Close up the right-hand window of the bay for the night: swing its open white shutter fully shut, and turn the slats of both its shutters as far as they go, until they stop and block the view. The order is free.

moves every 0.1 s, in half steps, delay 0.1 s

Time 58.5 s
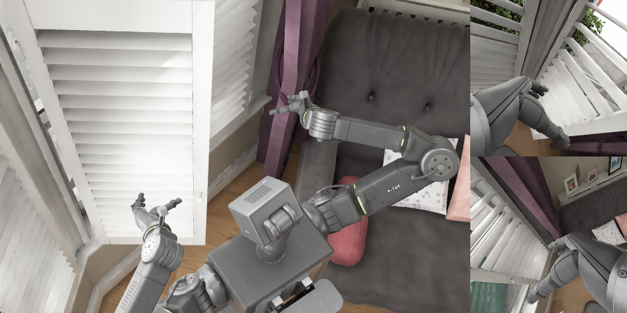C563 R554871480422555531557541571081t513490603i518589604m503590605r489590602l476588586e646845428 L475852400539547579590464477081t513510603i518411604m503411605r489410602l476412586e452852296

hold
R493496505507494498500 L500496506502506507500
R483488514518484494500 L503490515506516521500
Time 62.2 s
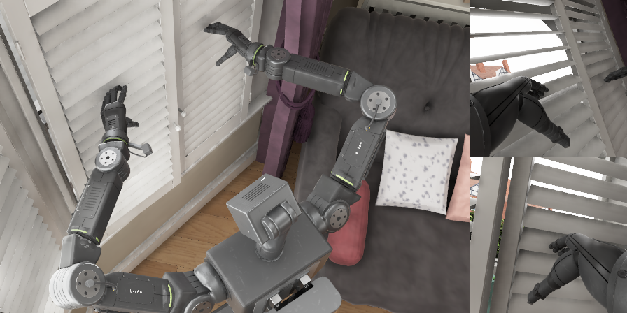C563 R508867524423562513467443575081t513490603i518589604m503590605r488589603l476588586e615850468 L452852464523566572532564430081t513511603i518411604m503410605r490410602l476412586e436838342

R575486422498498499500 L486502517503498508500
R556492440 L482510519503500508500
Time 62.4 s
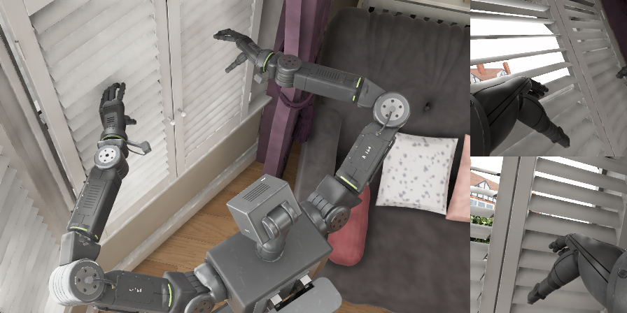C563 R515865516423562514467442575081t513490603i518589604m503590605r489590602l476588586e623850463 L451851466520566572531566431081t513511603i518411604m503410605r490410602l476412586e436838344

R534496463 L476520522
L475524520502500504500
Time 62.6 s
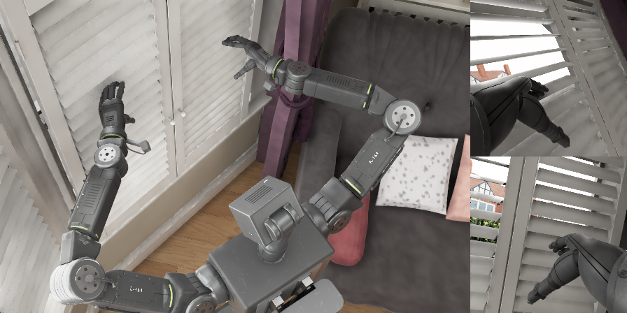C563 R520865511423562513467443575081t513490603i518589604m503590605r489590602l476588586e628850459 L450852467519566573529567432081t513511603i518411604m503410605r490409602l476412586e435839346

L477524517
L481520516
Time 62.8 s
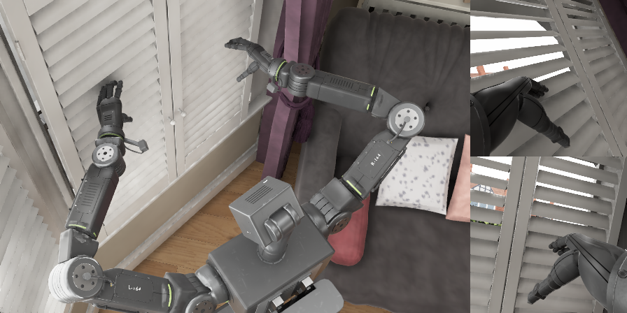C563 R521865510423562513466443575081t513490603i518589604m503590605r489590602l476588586e630850457 L449854469518565574528568432081t513511603i518411604m503410605r492410602l476412586e433841347

R498500499 L495512503
L508508491
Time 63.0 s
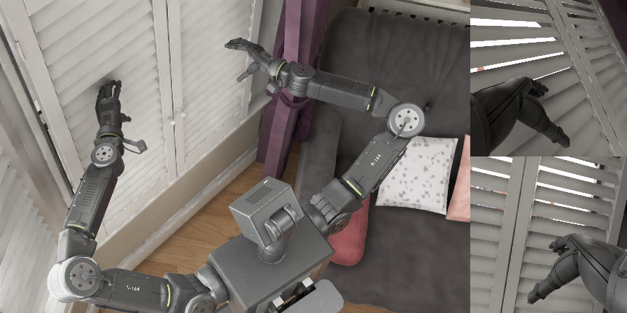C563 R521864510423563513466443575081t513490603i518589604m503590605r489590602l476588586e630849456 L448854469517565574528569433081t513511603i518411604m504410605r494410602l478412586e432843348

L529502472l498500500
L553496448r496501501l499500500
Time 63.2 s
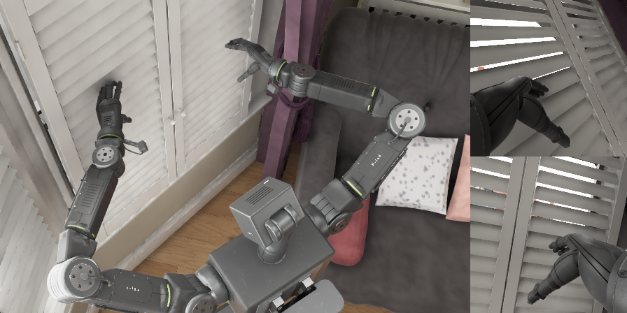C563 R521865510423563512466443575081t513490603i518589604m503590605r489590602l476588586e630849456 L449855469517565574528569433081t513511603i518411604m504410605r492409602l477412586e432844348

L574488426r497501500
L584484414r499500500
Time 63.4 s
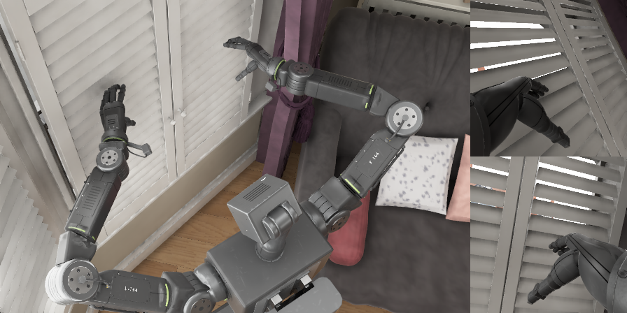C563 R520865511423563512466444575081t513490603i518589604m503590605r489590602l476588586e630849456 L452855465518565574529568433081t513511603i518411604m503410605r489410602l476413586e432843345

L576486423r501500500l500499499
L561492441
